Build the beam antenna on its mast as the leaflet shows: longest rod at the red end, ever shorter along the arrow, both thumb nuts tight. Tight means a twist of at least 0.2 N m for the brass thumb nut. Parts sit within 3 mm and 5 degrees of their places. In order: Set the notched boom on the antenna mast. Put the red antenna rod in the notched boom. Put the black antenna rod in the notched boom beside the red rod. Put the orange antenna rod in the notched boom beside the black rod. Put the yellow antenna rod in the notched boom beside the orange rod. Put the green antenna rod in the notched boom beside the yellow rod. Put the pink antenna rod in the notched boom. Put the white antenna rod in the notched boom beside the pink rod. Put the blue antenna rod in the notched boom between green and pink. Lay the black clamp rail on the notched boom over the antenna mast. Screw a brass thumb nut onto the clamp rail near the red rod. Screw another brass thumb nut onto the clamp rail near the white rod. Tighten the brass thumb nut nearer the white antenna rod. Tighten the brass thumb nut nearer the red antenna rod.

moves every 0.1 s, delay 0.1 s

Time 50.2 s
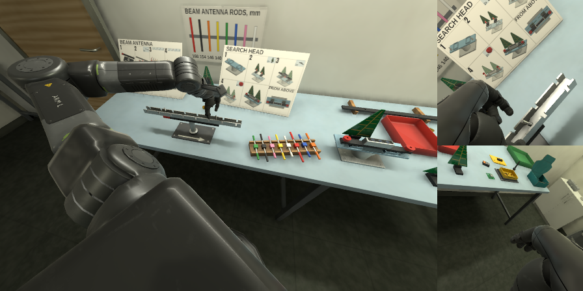C552 R634570191500600501592500539096t515488623i521606624m504606625r487607622l472604602e563526119 L492595371498600501447500415023t515482624i515431625m506457574r490460566l478461559e402540330 E545550

L559499487500519500500t500490500i500503500
L560499486500519500500t501499499i501505499
L560500486500519500500t501493498i502511497m500500498r500500498l501500499e559542522
L561501486500519500500t500497500i499500500m500499500r500500501l501500501
L559500486500519500500t500495499i500502499r499500500l501500500
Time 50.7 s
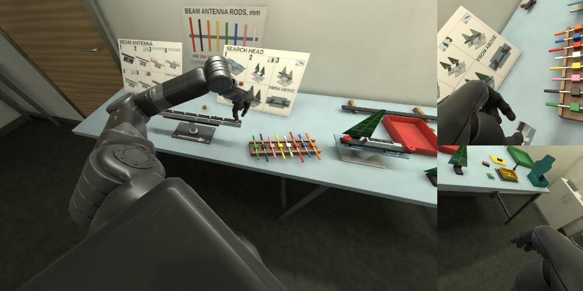C552 R634570191500600501592500539096t515488623i521606624m504606625r487607622l472604602e563526119 L519595364499600501424500435008t515472623i516442624m506457573r490460565l479461559e424572343 E545550

L559500486499519499500t501489497i501509497m500500498r500499498l500500498
L558500487499519499500t500502501i500497501m500500501r500500501l500500501
L559500487500519499500t500498500i500501500m500501500r501500500l500501500
L560500487500520499500t499505502i498491502m500500502r500500502l500500501
L559500486500519499500i499495501
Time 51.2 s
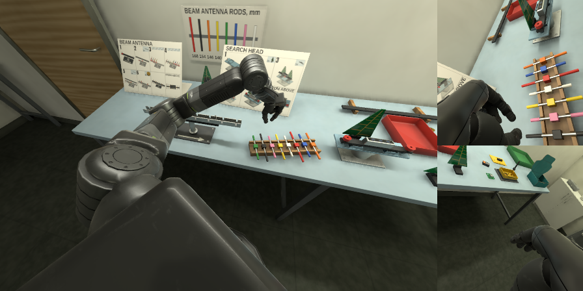C552 R634570191500600501592500538096t515488623i521606624m504606625r487607622l472604602e562526119 L547595357499600501407499462003t515468623i516442624m506457574r491460566l479461559e451580349 E545550

L558503487500519499500
L556508487500518499500
L549518489500516499500
L541527491500513499500
L528534494500509499500
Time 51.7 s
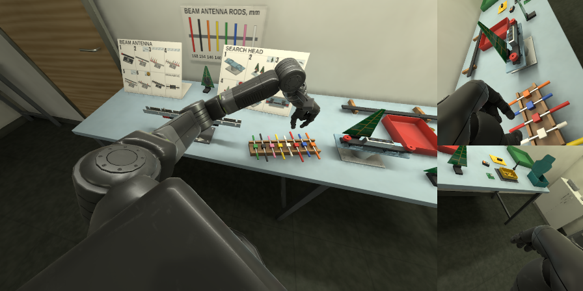C552 R634570191500600501592500538096t515488623i521606624m504606625r487607622l472604602e562526119 L573599351499600500400499491009t515470624i515437625m506456575r490460566l479461559e476581347 E545550

L517536497500506499500
L508535499
L503530500500501500500
L500524500
L499518501
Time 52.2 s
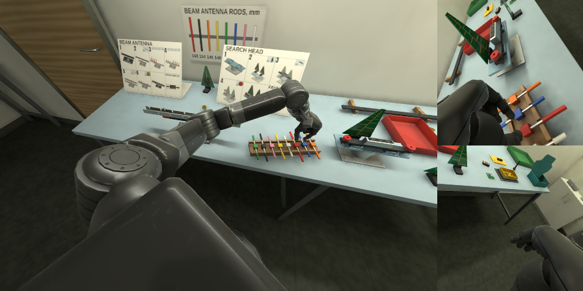C552 R633570191500600501592500539096t515488623i521606624m504606625r487607622l472604602e562526119 L580615349499600500400499498009t515470624i515437625m506456575r490460566l479461559e482587342 E545550

L499511501
hold
hold
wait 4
L498499501
hold
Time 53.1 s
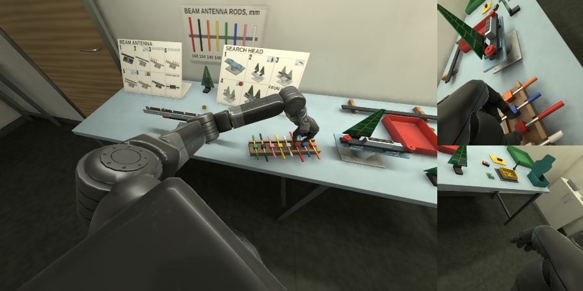C552 R634570191500600501592500539096t515488623i521606624m504606625r487607622l472604602e562526119 L580619349500600501400500498009t515470624i515437625m506456575r490460566l479461559e481589341 E545550

hold
hold
L500506501
L500511501
L499515500
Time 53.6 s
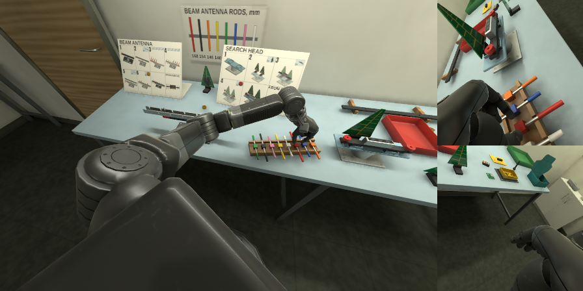C552 R634570191500600501592500539096t515488623i521606624m504606625r487607622l472604602e562526119 L580620350500600500400500498009t515470624i515437625m506456575r490460566l479461559e481589341 E545550

L499512501500501499500
L500508501
hold
hold
L499500500
hold
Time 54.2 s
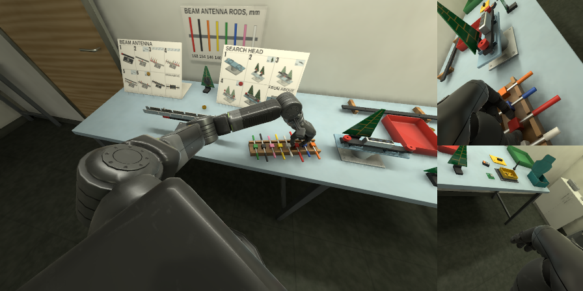C552 R634570191500600501592500539096t515488623i521606624m504606625r487607622l472604602e562526119 L580624350500600500400500499009t515470624i515437625m506456575r490460566l479461559e480591340 E545550

Lt500495500i500504500
hold
Li500504500
Lt501496499i501504499m500500499r500500499
Lt501491497i502509497m500500497r500500497l500500498
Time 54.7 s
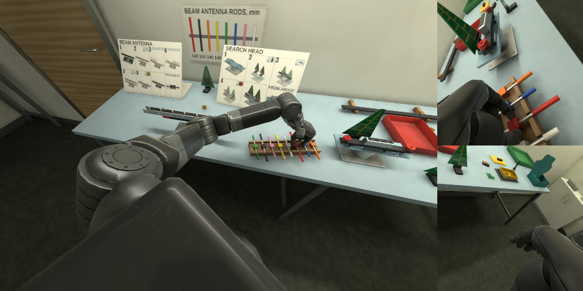C552 R634570191500600501592500539096t515488623i521606624m504606625r487607622l472604602e562526119 L580624349500600500400500499006t515468625i515438626m506456575r490460566l479461559e480591340 E545550

Lt501486495i502513495l501500497
L500494501m500500497r500500497
L500485501t501486496i502514496m500500497r500500497l501499498
L499472501m500500497r500500497l500500498
L497463501m500500497r500500497l500500498
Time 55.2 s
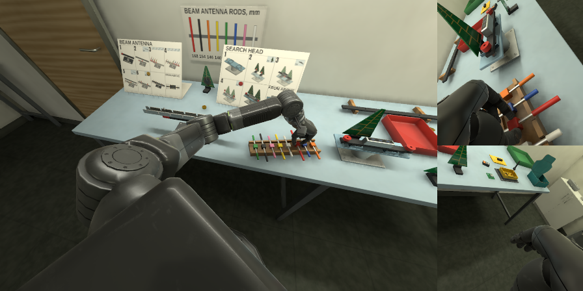C552 R634570191500600501592500539096t515488623i521606624m504606625r487607622l472604602e562526119 L580621349500600501400500499004t515467624i516439625m506456570r490460562l479460556e480590341 E545550

L493454502
L487447504m500500497r500500497l500499498
L477445506499501501500e490474515
L466449509t502486496m500500497r500499498l500499498
L456459511500502501500
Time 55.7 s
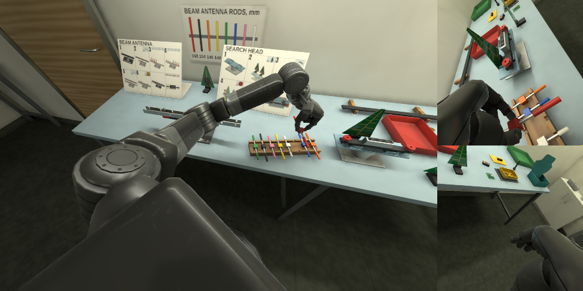C552 R634570191500600501592500539096t515488623i521606624m504606625r487607622l472604602e562526119 L574599351500600500400500499004t515467624i516439626m507456566r491460558l479459553e479582345 E545550

L449469513500503501500m500500497r499499499l500499498
L443480514
L440489515499503502500
L439496515500503502500m500499500r500499499
L438499516500503502500
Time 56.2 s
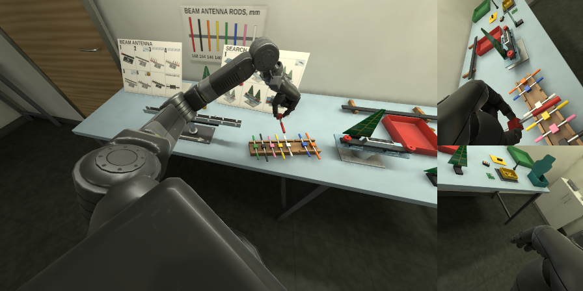C552 R634570191500600501592500539096t515488623i521606624m504606625r487607622l472604602e562526119 L549587357499600501400499503004t515467624i516439626m507456563r490459557l478458551e461576350 E545550

L438500516500503502500
L438500516499503502500
L439501515499503502500
L438501516500503501500
L439500515500503501500
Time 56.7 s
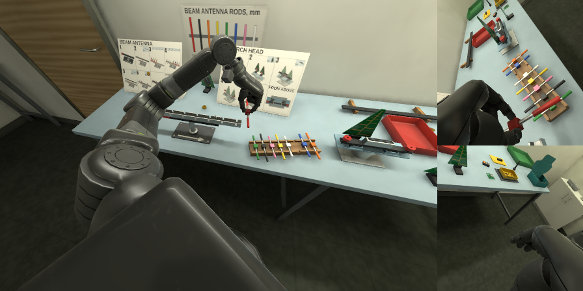C552 R634570191500600501592500539096t515488623i521606624m504606625r487607622l472604602e562526119 L520587364496600501400496508005t515467624i516439626m507455563r490458556l478458551e435572348 E545550

L439500516500503502500
L439500515499503502500
L439501516499503502500
L440500515500503502500
L441499515e467425468
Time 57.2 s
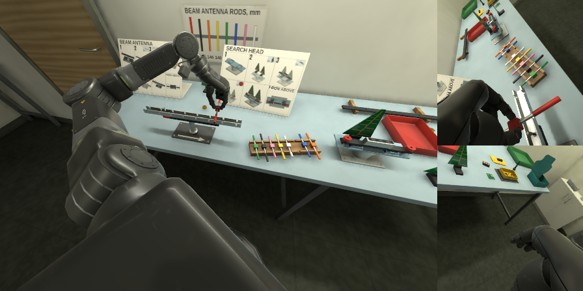C552 R634570191500600501592500539096t515488623i521606624m504606625r487607622l472604602e563526119 L491587371495600501401495513005t515467624i516439626m507455563r490458556l478458551e410557337 E545550

L441498515500502501500e478438470
L440499516500502501500
L439500516500503501500
L440500516500503502500
L440499515500503502500
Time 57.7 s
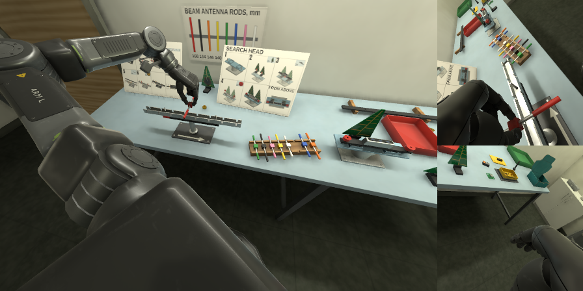C552 R634570191500600501592500539096t515488623i521606624m504606625r487607622l472604602e563526119 L463587378494600502402493516005t515467624i516439626m507455563r490458556l478458551e398531324 E545550

L440500515500503502500
L440500515500503502500
L441500515500503502500
L444499514500503502500
L448499513e502501504
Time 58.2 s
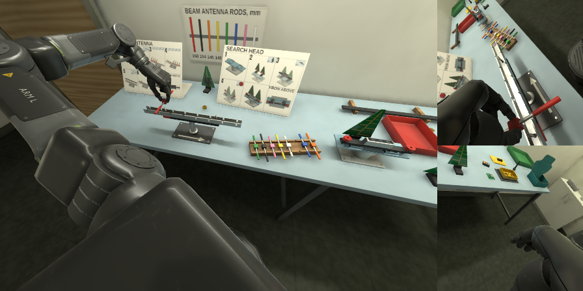C552 R634570191500600501592500539096t515488623i521606624m504606625r487607622l472604602e563526119 L434587385492600503403491521005t515467624i516439626m507455563r490458556l478458551e396528320 E545550

L455501511500502502500e503503506
L460502510500502502500
L468508508
L477515506500501501500
L487520504
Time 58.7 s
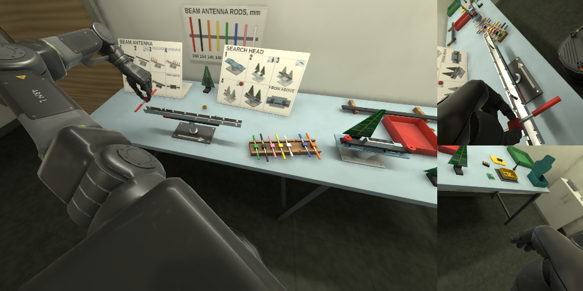C552 R634570191500600501592500539096t515488623i521606624m504606625r487607622l472604602e563526119 L414589389491600504403490524005t515467624i516439626m507455563r490458556l478458551e397531322 E545550

L495520502500501501500
L500514501
hold
hold
Lt503486496i502514495r500499500
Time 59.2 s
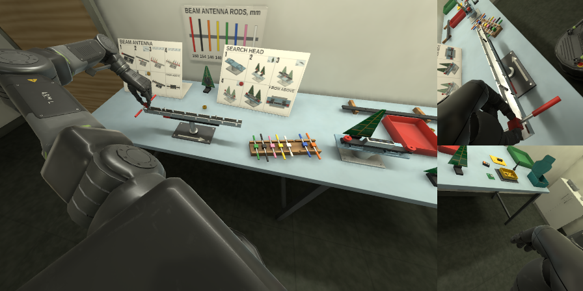C552 R634570191500600501592500539096t515488623i521606624m504606625r487607622l472604602e563526119 L412596390490599504404490525005t515467624i516439626m507455563r490458556l478458551e398534324 E545550

L501499500
hold
L502500501500499500500
L504501501500498500500
L504503501
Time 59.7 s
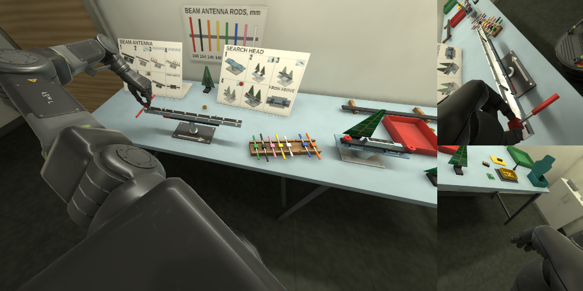C552 R634570191500600501592500539096t515488623i521606624m504606625r487607622l472604602e563526119 L412596390490599504403490524005t516467624i516440625m507455563r490457556l478458551e397534324 E545550

L502504500
L501505500
L501506500
L502506501
L501506501
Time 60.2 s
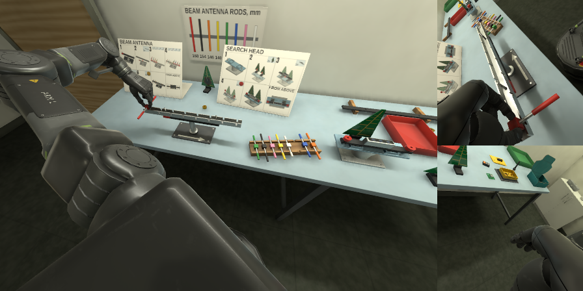C552 R634570191500600501592500539096t515488623i521606624m504606625r487607622l472604602e563526119 L412599390490599503403490523005t516467624i516440625m507455563r490457556l478458551e397535324 E545550

L501505500
L501505500
L501505500
L501504500
hold
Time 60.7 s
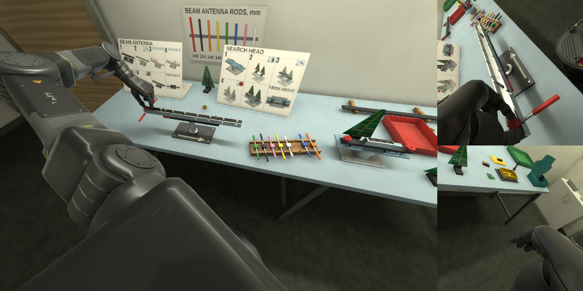C552 R634570191500600501592500539096t515488623i521606624m504606625r487607622l472604602e563526119 L412602390490599503403490523005t516467624i516440625m507455563r490457556l478458551e398536324 E545550

Lt501486495
hold
hold
hold
hold
L502499500
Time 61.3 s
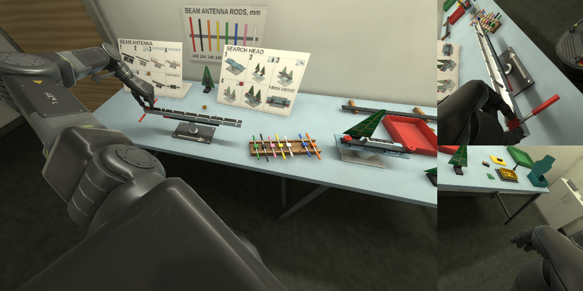C552 R634570191500600501592500539096t515488623i521606624m504606625r487607622l472604602e563526119 L412602390490599503403490523005t516467624i516440625m507455563r490457556l478458551e398536324 E545550

L503499500
hold
hold
Lt501488497i502511496
Lt500495499i500505499
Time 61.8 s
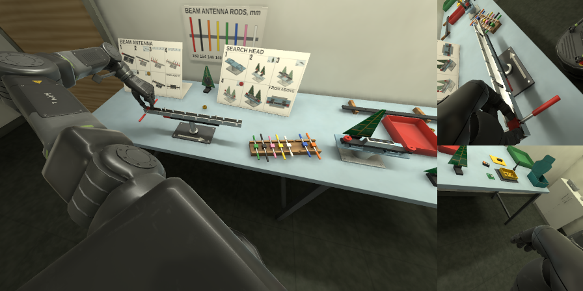C552 R634570191500600501592499539096t515488623i521606624m504606625r487607622l472604602e563526119 L413602390490599503403490523005t516468624i516440625m507455563r490457556l478458551e398536324 E545550

Lt500501500i500499500
L502497500
L502490500t500501500i500498500
L504480500t500501500i499498500
L507470499t500504500i499496500
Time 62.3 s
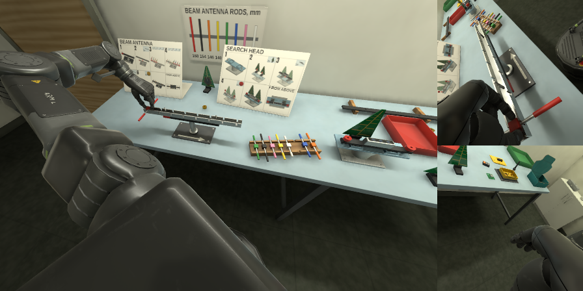C552 R634570191500600501592500539096t515488623i521606624m504606625r487607622l472604602e563526119 L413600390490599503403490523009t515470625i516438626m507455563r490457556l478458551e398535324 E545550

L513464497499499500500t500503500i500496500m500500502r500501502l500501501
L523466493m500501506r500502504l501502505
L533473490500498500500m500501504r500501503l500501504e497481489
L544485487500498499500m500502505r500501506l501502504
L549493485500497499500m500501504l500501504
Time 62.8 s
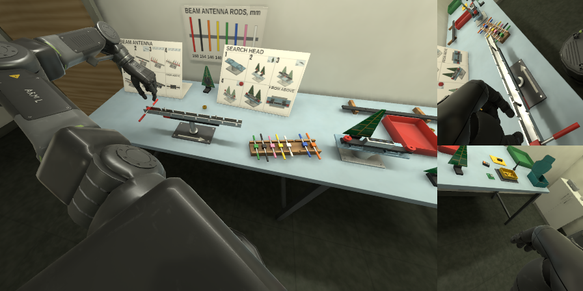C552 R634570191500600501592499539096t515488623i521606624m504606625r487607622l472604602e563526119 L422587387490599503403489521013t515473624i515433626m507456568r490459560l478460555e396530321 E545550

L555498484499497498500m500501504r500501505l501501504
L556499484500497498500r500500502
L558500483500497498500m499500502r500500502
L558499483500497498500e502496501
L559499482499497498500m500499502e504498505
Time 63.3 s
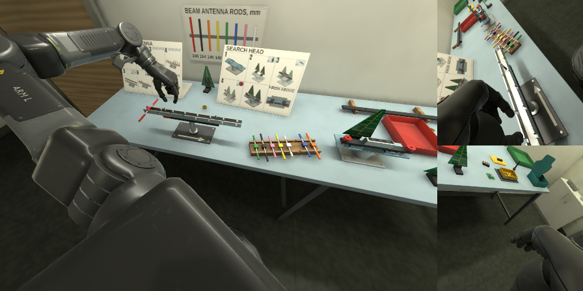C552 R634570191500600501592500539096t515488623i521606624m504606625r487607622l472604602e563526119 L448586379492600502402491517013t515473624i515433626m506457573r490460566l479461559e396526318 E545550

L558499483499497498500
L558500483500497498500m500499501
L558500483500497498500
L558500483500497498500
L558500483500497498500e513522522
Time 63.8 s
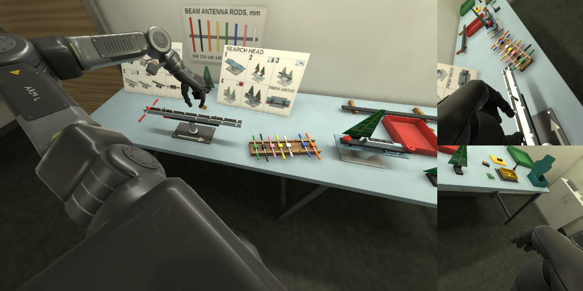C552 R634570191500600501592500539096t515488623i521606624m504606625r487607622l472604602e563526119 L475586371494600501401494512013t515473624i516433626m506456574r490460566l479461559e399528323 E545550

L553500484500497498500e514536524
L546500486
L544500487500497498500e526585527
L548500487500496498500e542583528
L555499485500496499500
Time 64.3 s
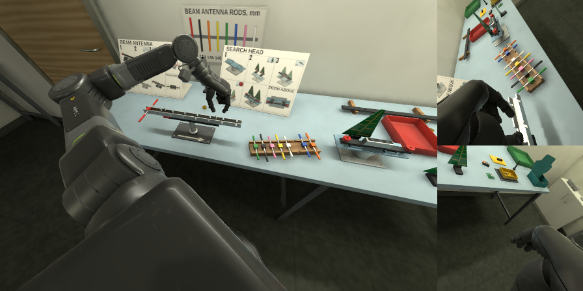C552 R634570191500600501592500539096t515488623i521606624m504606625r487607622l472604602e563526119 L497586363496600501400496507013t515473624i516433626m506456574r490460566l479461559e406552335 E545550

L559499483500497499500
L560501482500497499500
L559504482500497499500
L556511483500497499500
L552520485500497498500
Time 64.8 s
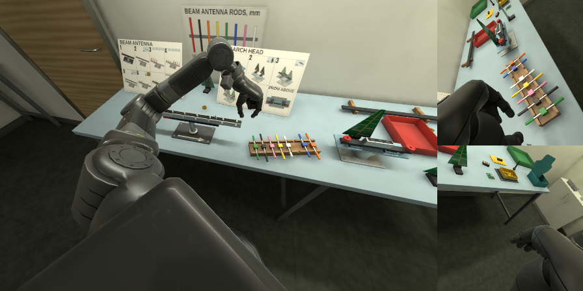C552 R634570191500600501592500539096t515488623i521606624m504606625r487607622l472604602e562526119 L524587355498600500400498502013t515473624i516433626m506456574r490460566l479461559e432574346 E545550

L546530486
L536538489500498498500
L526542492
L516543496
L509539498
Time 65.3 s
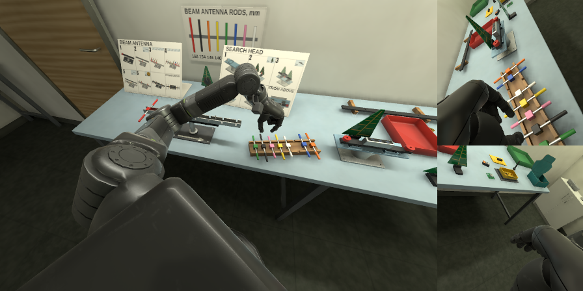C552 R634570191500600501592500539096t515488623i521606624m504606625r487607622l472604602e562526119 L543603349499600500400499499013t515473624i516433626m506456574r490460566l479461559e448585346 E545550

L504535499
L502529500
L501523500
L500517501
hold
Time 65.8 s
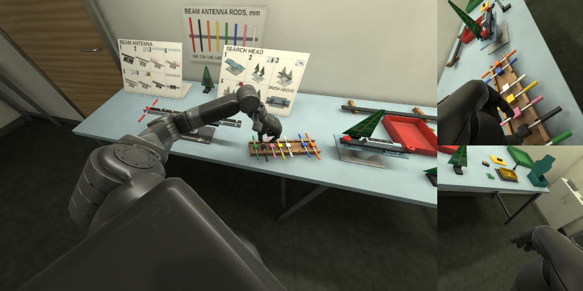C552 R634570191500600501592500539096t515488623i521606624m504606625r487607622l472604602e562526119 L545617349500600500400500499013t515473624i516433626m506456574r490460566l479461559e447591342 E545550

hold
L500500501500499500500
hold
hold
hold
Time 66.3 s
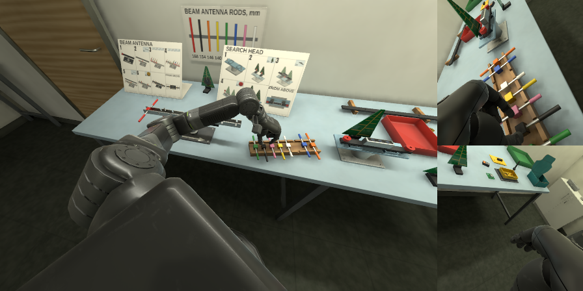C552 R634570191500600501592500539096t515488623i521606624m504606625r487607622l472604602e562526119 L544619349500600500400500498013t515473624i516433626m506456574r490460566l479461559e447592342 E545550

hold
hold
L499500502
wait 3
L499506501t500498500i500502500
L498512501t500494499i500506499m500500499r500500499
L498516501t500498500i500502500m500500501r499500500
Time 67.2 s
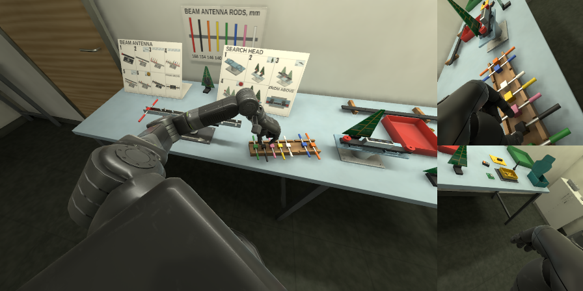C552 R634570191500600501592500539096t515488623i521606624m504606625r487607622l472604602e562526119 L544620349500600500400500498012t515472624i516434626m506456574r490460566l479461559e446592342 E545550

L499514501
L500509501m500500501
hold
Lr501500500
hold
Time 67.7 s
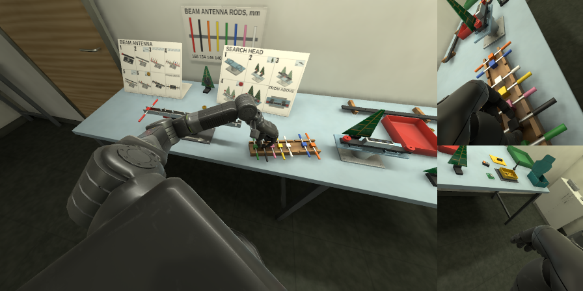C552 R634570191500600501592500539096t515488623i521606624m504606625r487607622l472604602e562526119 L544625349500600500400500498009t515470624i516436626m506457575r489460566l479461559e445593340 E545550

hold
Lt500495500i500506500
hold
Lt500495500i500506500
Lt500496499i500505499m500500499
Lt501491497i502510496m500500497r500500498l500499499
